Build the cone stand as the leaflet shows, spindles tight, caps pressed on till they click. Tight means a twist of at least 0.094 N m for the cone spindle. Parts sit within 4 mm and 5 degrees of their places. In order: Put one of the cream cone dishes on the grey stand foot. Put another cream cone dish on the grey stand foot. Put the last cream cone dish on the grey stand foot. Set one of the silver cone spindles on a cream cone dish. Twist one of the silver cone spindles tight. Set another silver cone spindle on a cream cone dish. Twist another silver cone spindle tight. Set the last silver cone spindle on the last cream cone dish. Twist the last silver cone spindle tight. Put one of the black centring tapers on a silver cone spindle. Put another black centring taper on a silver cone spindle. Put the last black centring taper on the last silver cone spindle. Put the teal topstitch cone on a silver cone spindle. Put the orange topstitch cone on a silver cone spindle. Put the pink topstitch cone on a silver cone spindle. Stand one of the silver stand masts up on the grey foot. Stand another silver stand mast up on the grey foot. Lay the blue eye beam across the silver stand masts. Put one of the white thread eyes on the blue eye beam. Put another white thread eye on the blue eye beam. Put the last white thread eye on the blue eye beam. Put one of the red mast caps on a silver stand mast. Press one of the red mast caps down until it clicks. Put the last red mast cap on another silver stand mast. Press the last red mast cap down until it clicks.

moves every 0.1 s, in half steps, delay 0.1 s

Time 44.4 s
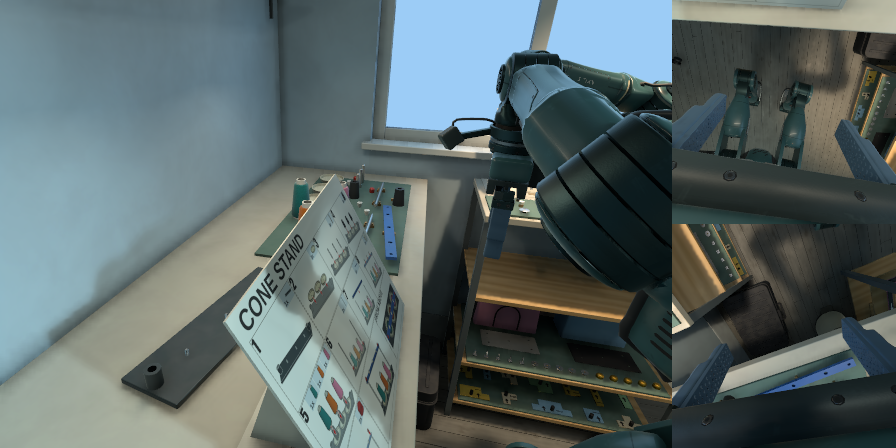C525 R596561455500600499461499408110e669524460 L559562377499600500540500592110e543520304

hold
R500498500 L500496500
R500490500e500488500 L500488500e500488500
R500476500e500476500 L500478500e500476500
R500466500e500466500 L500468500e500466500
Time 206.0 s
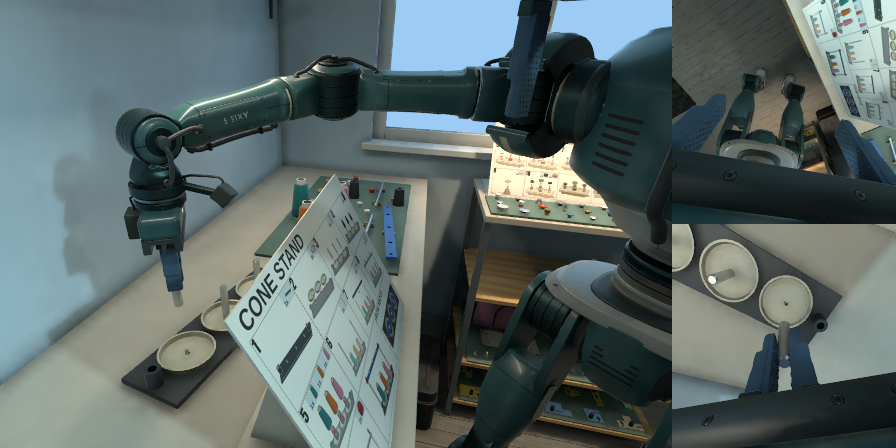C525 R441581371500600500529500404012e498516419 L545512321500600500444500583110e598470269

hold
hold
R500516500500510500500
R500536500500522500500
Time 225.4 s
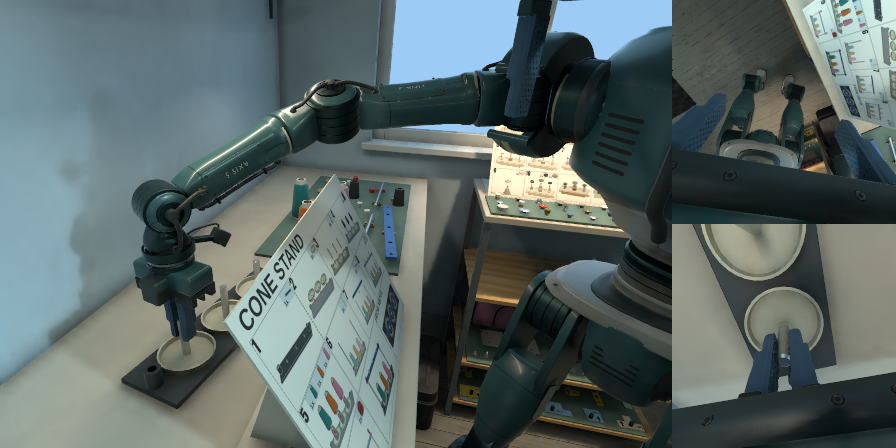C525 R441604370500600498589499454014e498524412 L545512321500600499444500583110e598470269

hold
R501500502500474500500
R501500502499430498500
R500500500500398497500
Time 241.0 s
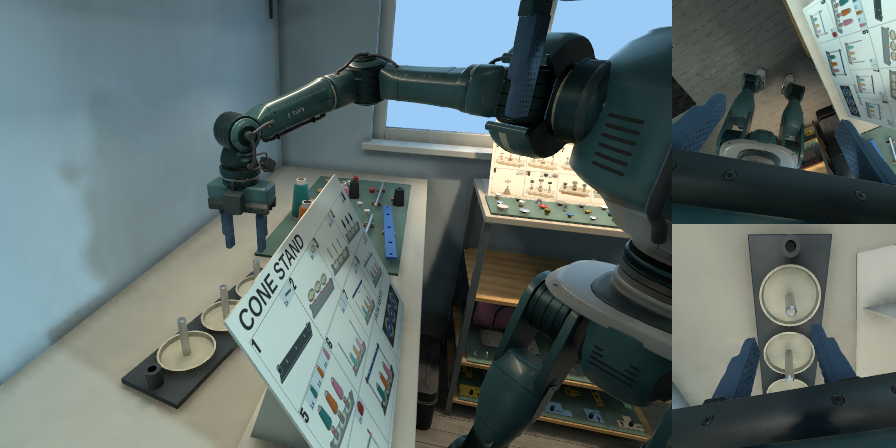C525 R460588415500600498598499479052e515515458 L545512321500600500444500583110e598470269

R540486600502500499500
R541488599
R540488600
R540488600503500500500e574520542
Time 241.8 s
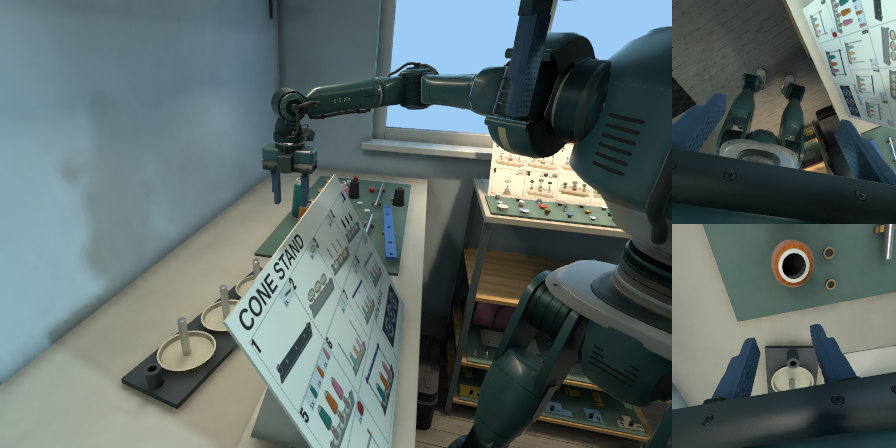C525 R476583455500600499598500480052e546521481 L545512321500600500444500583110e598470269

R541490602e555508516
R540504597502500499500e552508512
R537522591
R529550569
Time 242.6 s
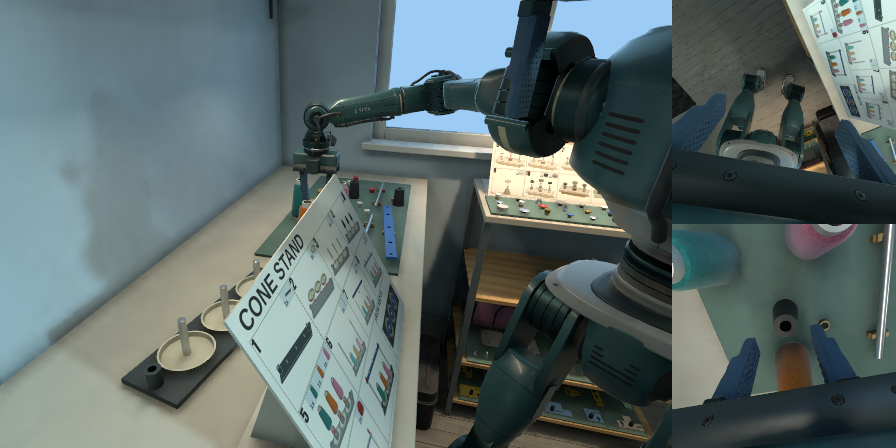C525 R489594487500600500598500480052e562524485 L545512321500600500443500583110e598469269

R500508500e497500500
hold
hold
R499514496
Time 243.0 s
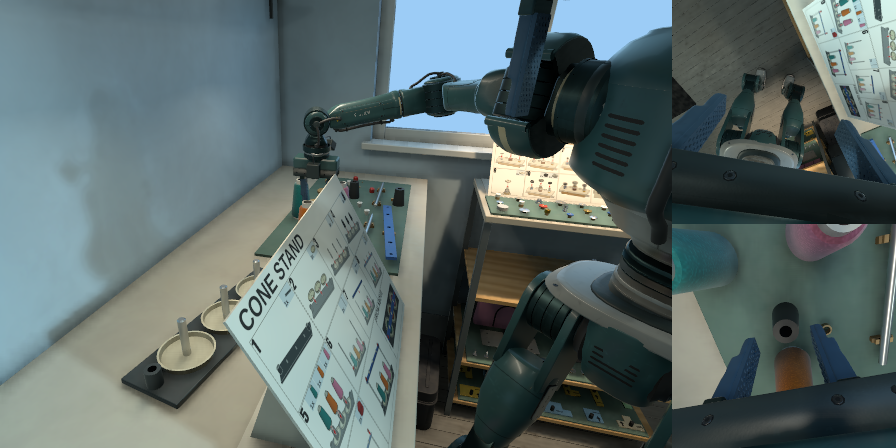C525 R489597487500600500598500480052e562525485 L545512321500600500444500583110e598470269

R501530492
R500540494
R500542497
R500536500
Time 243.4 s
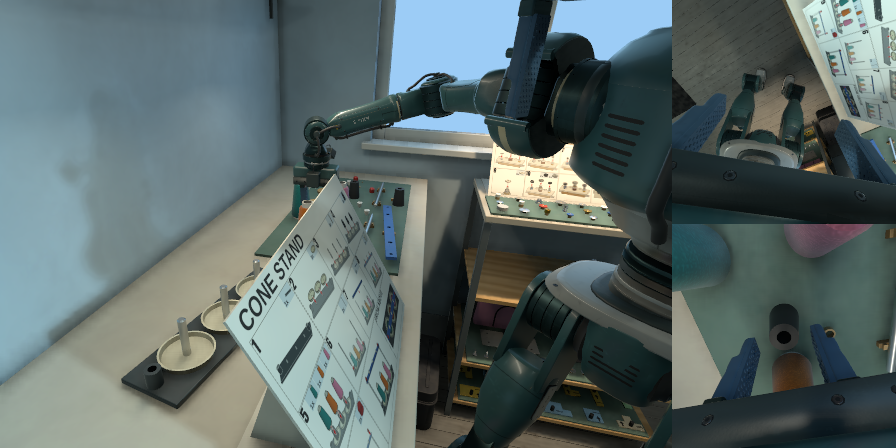C525 R489603486500600500598500480052e561525485 L545512321500600499444500583110e598470269

R500526500e497512497
R500514500e499508498
hold
hold
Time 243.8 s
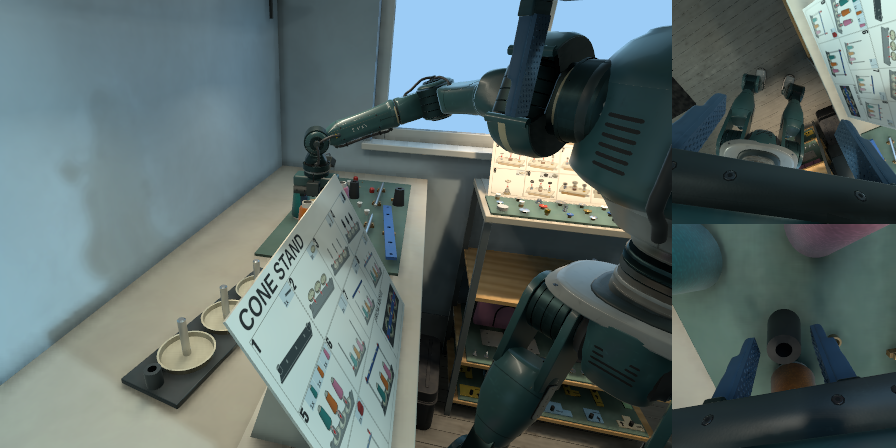C525 R489608486500600500598500480052e559527484 L545512321500600499444500583110e598469269

R500500500500500500474
hold
R500500500
hold
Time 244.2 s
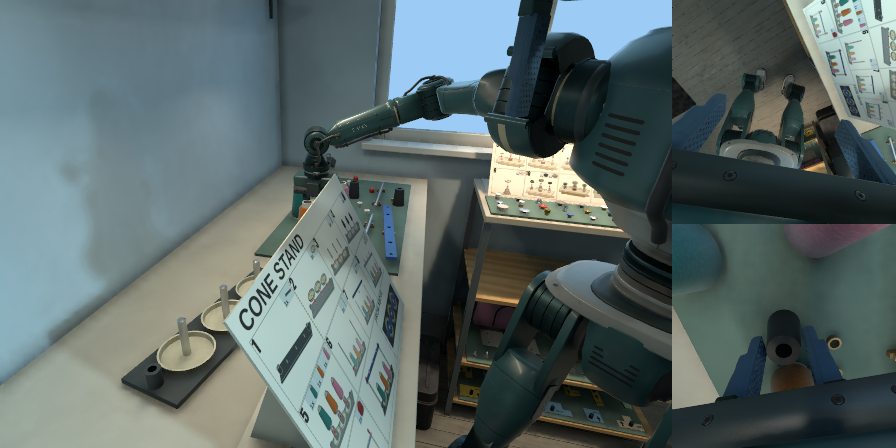C525 R489608486500600500598500480033e559526484 L545512321500600500444500583110e598470269

hold
hold
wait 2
R500476500
R500450500
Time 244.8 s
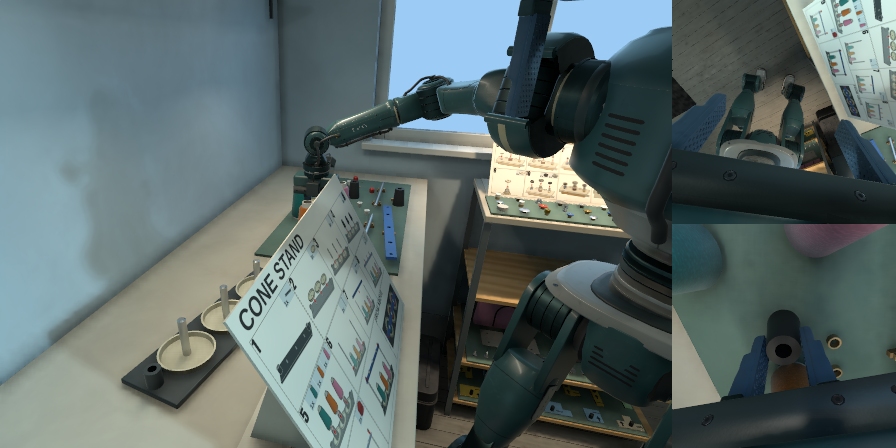C525 R489608486500600500598500480031e559526484 L545512321500600499444500583110e598470269

R502424499e522490505
R500406497e519492505
R494398492e508486504
R484398484e493484501
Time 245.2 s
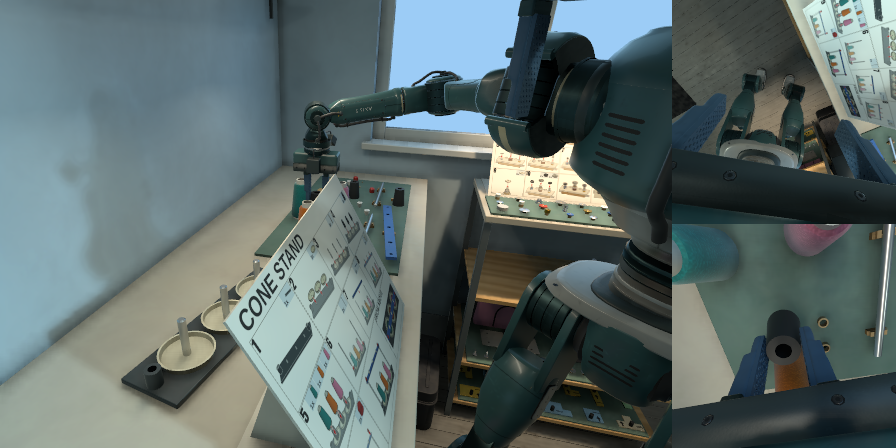C525 R489590486500600500598500480032e563524485 L545512321500600499444500583110e598470269

R465416464500502500500e468486496
R447438443e444488489
R433464426e428490482
R428484420e420488476
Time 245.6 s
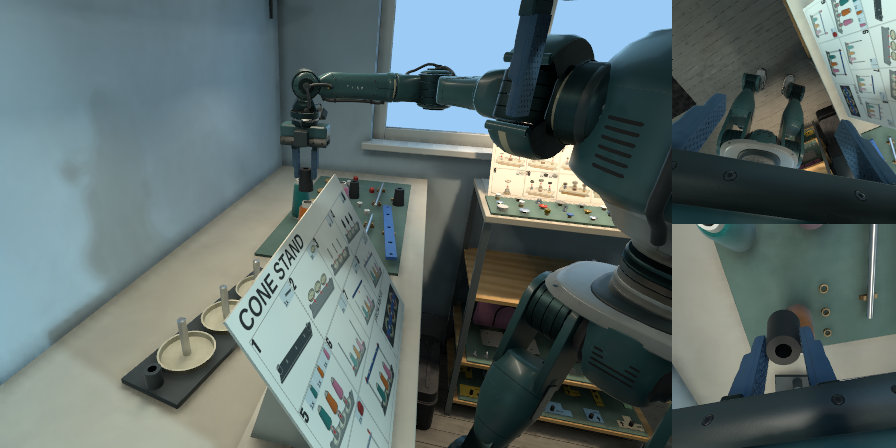C525 R481574477500600500598500480032e557521484 L545511321500600499444500583110e598470269

R428496417e422486472
R431498414e422486466
R437498412
R441496408
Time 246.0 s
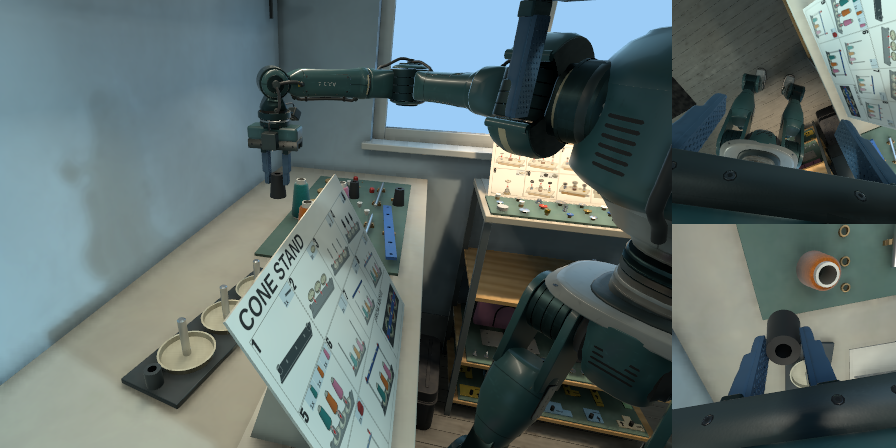C525 R466573459500600500598500480031e540519478 L545512321500600499444500583110e598470269

R447498406
R450496403
R455496400
R461496397
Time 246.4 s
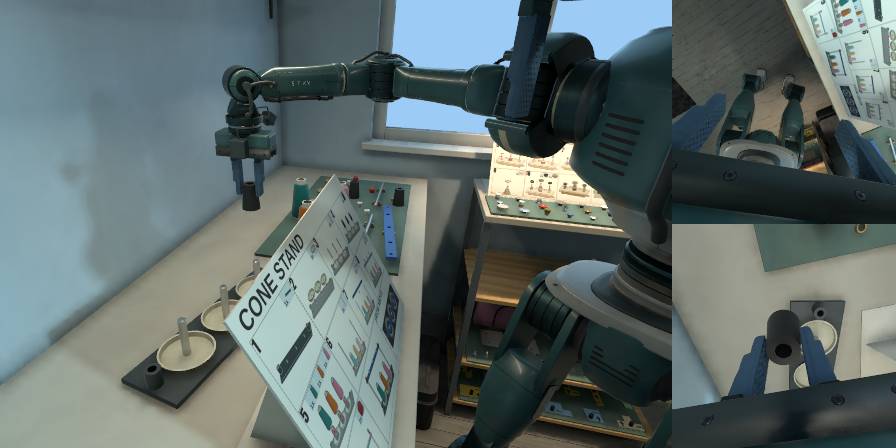C525 R456572442501600500598500480031e525516468 L545512321500600499444500583110e598470269

R469498398
R475498396
R481496393e458488441
R484496391e457488437
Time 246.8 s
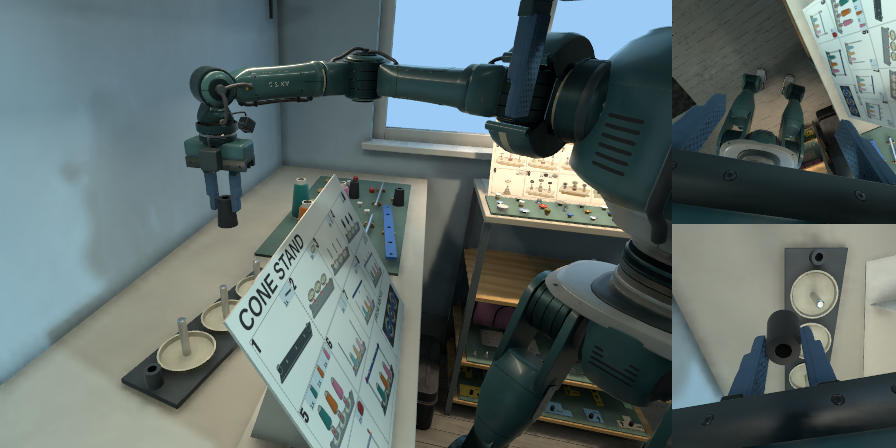C525 R448571417501600500598499480031e514514456 L545512321500600499444500583110e598470269

R490494391498498501500e463490437
R497500393
R500508401
R502520412
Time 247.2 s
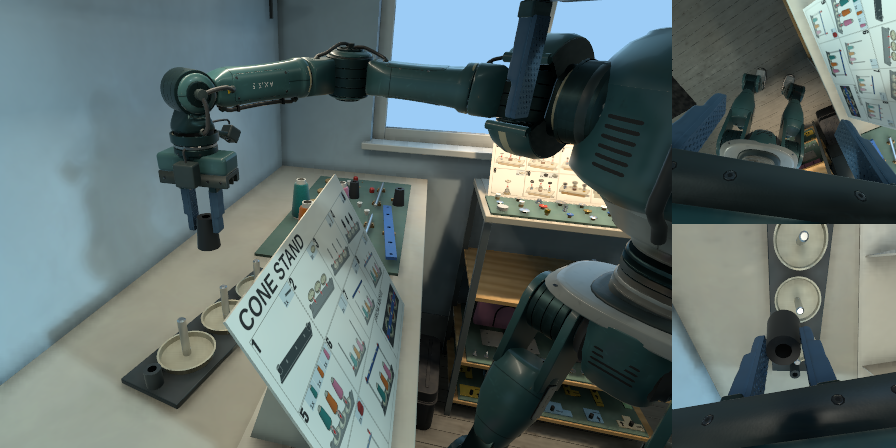C525 R447571394500600500598500480031e505512442 L545512321500600499444500583110e598470269

R502532446
R500536479
R500524497
R500510500
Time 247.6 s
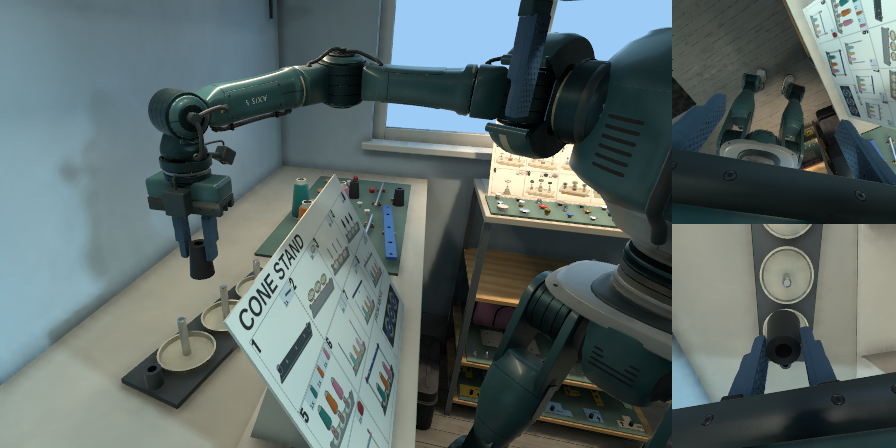C525 R447577384500600500598500480031e502514434 L545512321500600499444500583110e598470269

hold
hold
R494506487
R490514472
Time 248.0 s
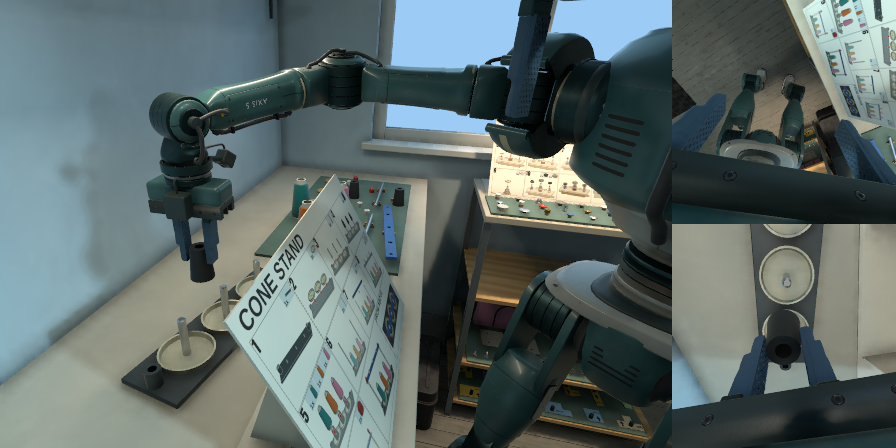C525 R447578384500600500598500480031e502514434 L545512321500600499444500583110e598470269

R488518463503500500500
R486518465
R487520466
R487520466500500500500
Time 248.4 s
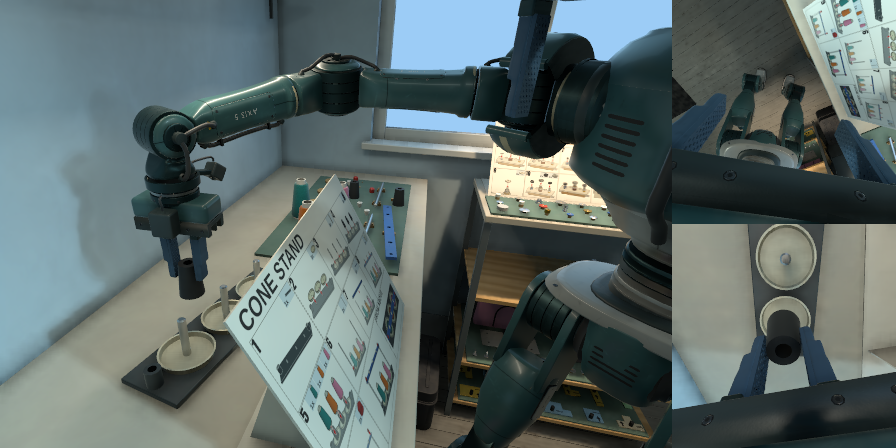C525 R444582376500600501598500480031e499516426 L545512321500600499444500583110e598470269

R489518468
R490516472502500499500
R493514482
R498514494
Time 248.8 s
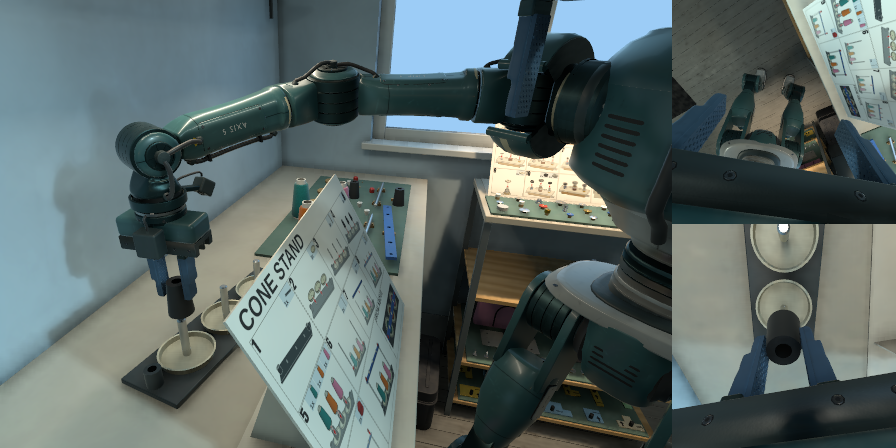C525 R442585370501600502598499480031e498518417 L545512321500600499444500583110e598470269

R500516500
R501516502
R500520500
R500528500
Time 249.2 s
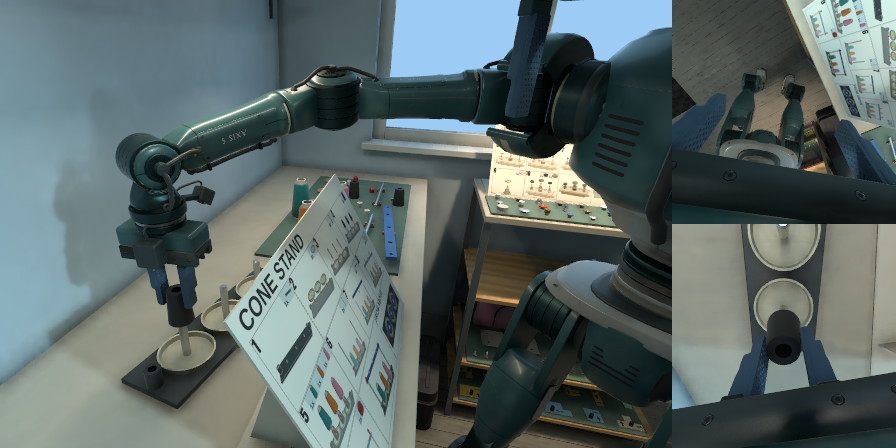C525 R441589370501600502598499480031e498520415 L545512321500600499444500583110e598470269

R500542500
R501552502
R503554500
R502550499
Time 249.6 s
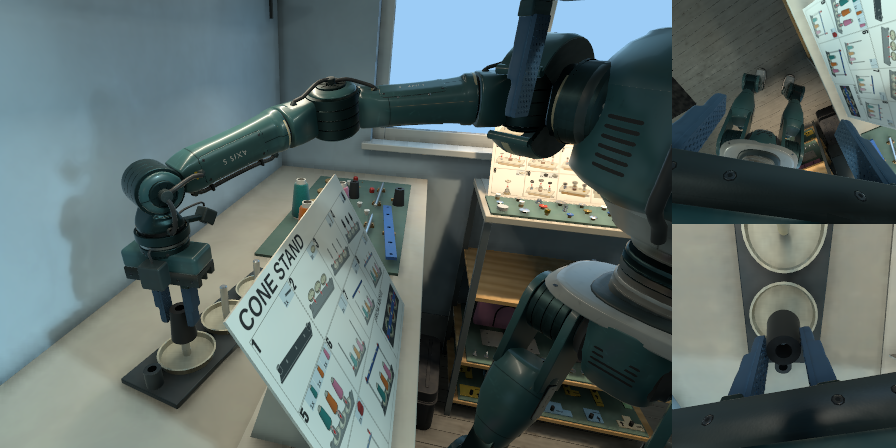C525 R441598370501600502598499480032e498524413 L545512321500600499444500583110e598470269

R502540499
R502528499499500498512
R502512499
hold
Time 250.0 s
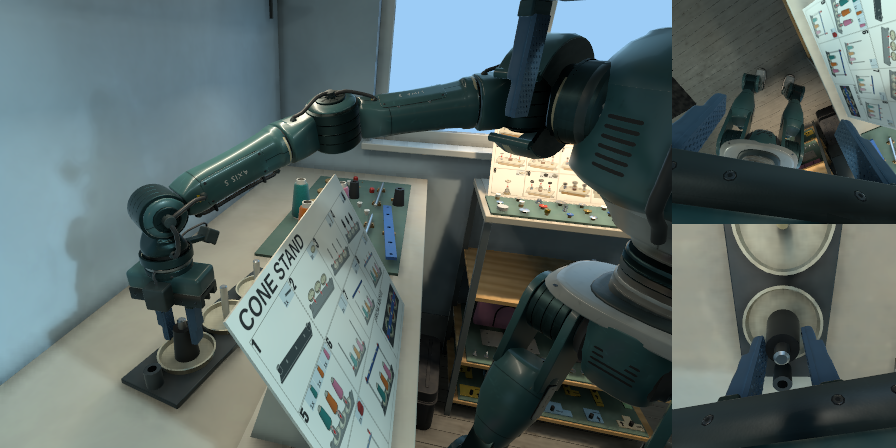C525 R441605370501600501598499480039e499528411 L545512321500600499444500583110e598470269

hold
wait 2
R500476500
R500448503
R503420513501498502500
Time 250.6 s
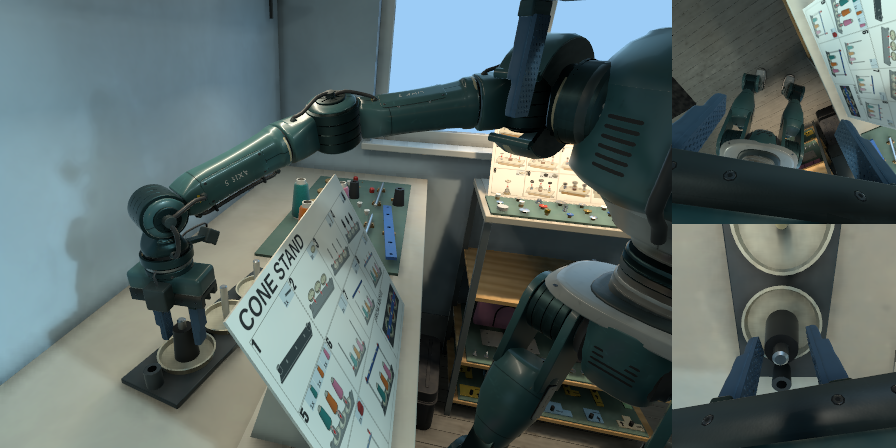C525 R441604370501600501598499480044e499528411 L545512321500600500444500583110e598470269

R512408529503494500508
R522420554503488500500e507448577
R531442581504482499500
R540468600504480499500
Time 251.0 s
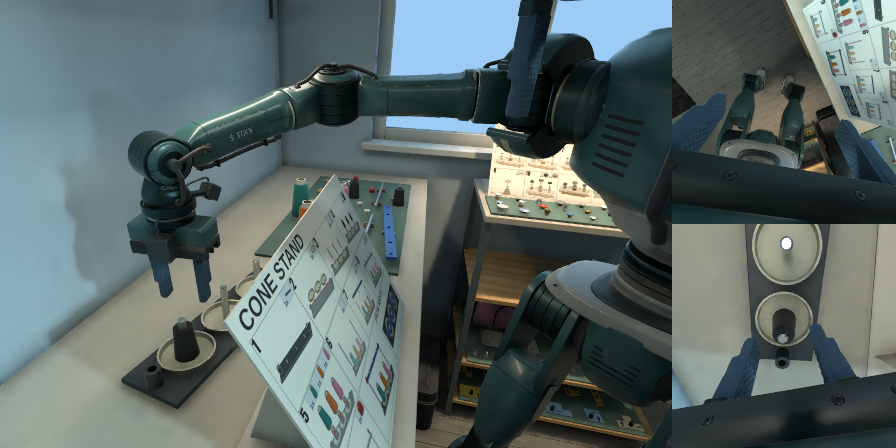C525 R443588374500600503599500483051e499518423 L545512321500600500444500583110e598470269

R543486605506478498500
R545496606506478498500
R545498606506478498500
R543498607507478499500
